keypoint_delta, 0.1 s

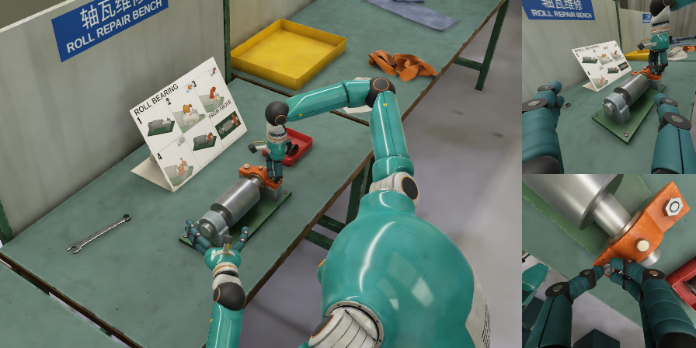R 62 1150 1353, 0 100 1, -21 -1 98, 7, tips 0 -15 145, 12 9 146, -12 8 146. L -95 1063 1034, -18 7 98, 96 23 15, 126, tips 0 75 145, 12 -74 147, -12 -74 147. Base. Camera 1258, 1 65 76, 100 -2 0

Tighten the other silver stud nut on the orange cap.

R501501500486500507509500493t500503499i500495498m500498499 L500500500 B500500500
